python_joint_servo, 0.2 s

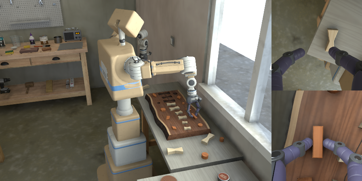R joints 96 20 -125 88 -69 -1 -29, 417 -288 60, 4 -24 -97, -99 -12 -1, 16, tips 0 -15 145, 0 18 146. L joints 121 66 -123 124 -79 7 -104, 300 400 166, 0 0 -100, 34 -94 0, 40, tips 0 29 146, 0 -28 147. Torso joints 595. Base. Camera -384 -1566 996, 26 85 -45, 95 -31 -4
right.servo_j([1.684, 0.345, -2.184, 1.540, -1.205, -0.010, -0.500])
right.gripper.move(0.016)
right.move_thumb(0.000, -0.015, 0.145)
right.move_index(0.000, 0.018, 0.146)
left.servo_j([2.109, 1.149, -2.150, 2.169, -1.378, 0.122, -1.823])
left.gripper.move(0.040)
left.move_thumb(0.000, 0.029, 0.146)
left.move_index(0.000, -0.028, 0.147)
torso.move(0.595)
base.move(0.000, 0.000, 0.000)

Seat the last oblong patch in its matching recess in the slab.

right.servo_j([1.728, 0.450, -2.148, 1.605, -1.173, 0.032, -0.549])
right.gripper.move(0.017)
right.move_index(0.000, 0.019, 0.146)
left.servo_j([2.109, 1.151, -2.150, 2.170, -1.378, 0.121, -1.822])
left.move_thumb(0.000, 0.028, 0.146)
